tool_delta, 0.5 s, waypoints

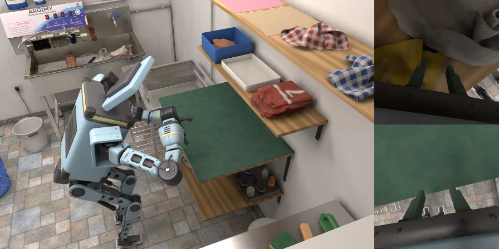R -71 1119 1231, 33 94 11, 30 1 -95, 50. L -82 1528 1637, 20 98 -9, -59 4 -81, 40. Base. Camera 2092, -3 64 77, 100 5 0

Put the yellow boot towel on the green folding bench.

R500500500500500500500 L497507513500500500500 B500500500
